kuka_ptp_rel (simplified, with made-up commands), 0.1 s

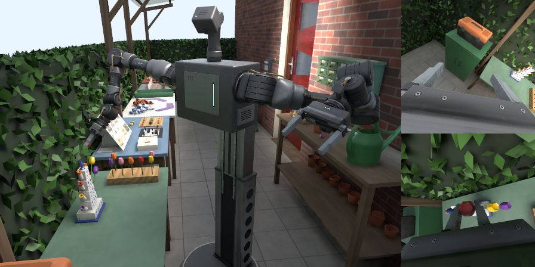R joints -42 111 -20 116 18 -24 -35, 458 -551 352, 70 -2 -72, -48 -76 -45, 30. L joints 109 136 -66 138 -65 27 -80, 251 524 618, 81 -23 -54, -21 -97 10, 110. Torso joints 929. Base. Camera 900 811 890, -64 -68 -35, -72 69 -2

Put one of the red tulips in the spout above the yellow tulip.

R: PTP_REL {A1 -2.04, A2 -0.57, A3 2.25, A4 -0.53, A5 -0.33, A6 -0.25, A7 -0.27}
R: GRIP(0.0)
L: PTP_REL {A1 -0.01, A2 -0.02, A3 0.02, A4 0.03, A5 0.01, A6 -0.02, A7 0.05}
